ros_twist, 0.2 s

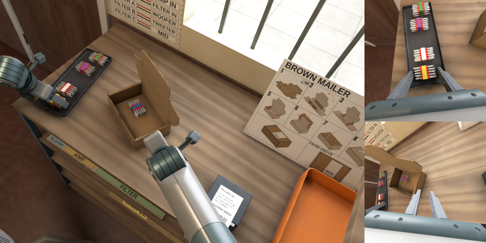R 586 48 122, 30 51 -81, 6 -85 -52, 30. L 415 466 23, 33 18 -93, 48 -88 0, 81. Base. Camera 334 -271 888, 40 39 -83, 79 -60 10

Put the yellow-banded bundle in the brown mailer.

right_twist: {linear: {x: 0.000, y: 0.000, z: 0.000}, angular: {x: 0.00, y: 0.00, z: 0.00}}
right_gripper: {position: 0.030}
left_twist: {linear: {x: 0.000, y: 0.000, z: 0.000}, angular: {x: 0.00, y: 0.00, z: 0.00}}
left_gripper: {position: 0.057}
cmd_vel: {linear: {x: 0.000, y: 0.000}, angular: {z: 0.00}}
